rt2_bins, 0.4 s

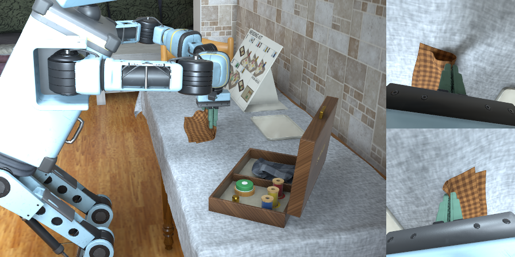R 524 15 52, -1 0 -100, -100 4 1, 2. L 539 210 53, -1 0 -100, 100 -4 -1, 3. Base. Camera 171 -1483 658, 17 91 -37, 98 -19 -1

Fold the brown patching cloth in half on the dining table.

0 155 126 106 128 137 128 255 155 127 106 129 138 128 243 128 128 128
